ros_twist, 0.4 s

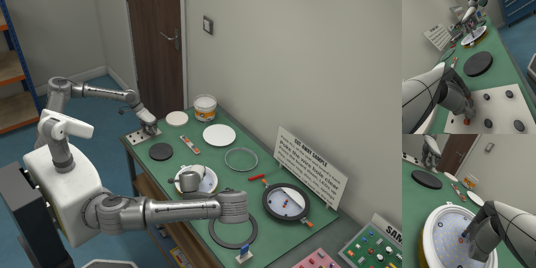R 569 -76 46, 20 13 -97, 81 53 24, 0, tips 22 47 87, 19 55 135, 7 47 81, -11 44 71. L 604 351 26, 1 -4 -100, -33 94 -4, 0, tips 18 -41 121, 19 -62 122, 7 -47 76, -11 -44 68. Base. Camera -203 -1000 1402, 49 57 -66, 76 -65 0

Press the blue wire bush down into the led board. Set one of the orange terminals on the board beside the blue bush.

right_twist: {linear: {x: 0.013, y: -0.005, z: 0.106}, angular: {x: 0.00, y: 0.00, z: 0.00}}
right_gripper: {position: 0.000}
right_thumb: {thumb_x: 0.000, thumb_y: 0.000, thumb_z: 0.000}
right_index: {index_x: 0.002, index_y: -0.013, index_z: -0.008}
right_middle: {middle_x: 0.000, middle_y: 0.000, middle_z: 0.000}
right_ring: {ring_x: 0.000, ring_y: 0.000, ring_z: 0.000}
left_twist: {linear: {x: 0.002, y: 0.000, z: 0.031}, angular: {x: 0.01, y: 0.00, z: 0.00}}
left_gripper: {position: 0.000}
left_thumb: {thumb_x: 0.000, thumb_y: 0.003, thumb_z: 0.001}
left_index: {index_x: 0.000, index_y: 0.000, index_z: 0.000}
left_middle: {middle_x: 0.000, middle_y: 0.000, middle_z: -0.010}
left_ring: {ring_x: 0.000, ring_y: -0.003, ring_z: -0.010}
cmd_vel: {linear: {x: 0.000, y: 0.000}, angular: {z: 0.000}}
